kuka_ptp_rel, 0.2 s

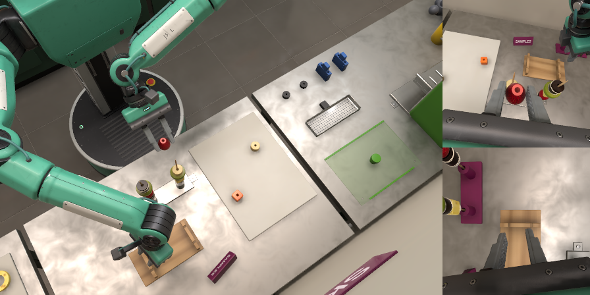R joints 106 21 -124 63 -80 84 123, 755 -266 912, 2 -34 -94, -100 -8 1, 30. L joints 121 11 -107 112 68 -73 -79, 572 -60 1049, 70 -7 -71, -10 -99 0, 32. Torso joints 554. Base. Camera 956 -197 1936, -29 26 -92, 63 78 2

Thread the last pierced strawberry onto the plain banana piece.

R: PTP_REL {A1 -0.04, A2 -0.03, A3 0.00, A4 -0.07, A5 0.01, A6 0.00, A7 -0.04}
L: PTP_REL {A1 -0.97, A2 0.05, A3 -0.45, A4 -2.75, A5 -0.38, A6 1.19, A7 -2.34}
L: GRIP(31.3)
